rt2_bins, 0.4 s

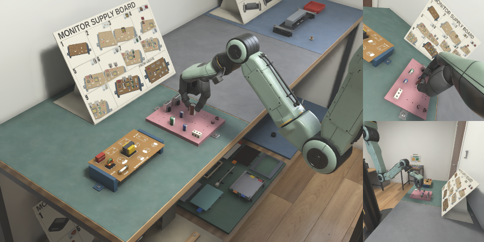R 470 -277 88, 1 -1 -100, 85 -53 2, 5, tips 20 39 148, 21 74 150, 8 53 79, -13 49 72. Camera 479 887 876, 2 -81 -59, -100 -6 6

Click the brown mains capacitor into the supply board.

0 166 176 160 128 128 128 255 128 128 128 128 128 128 128 129 127 128 128 126
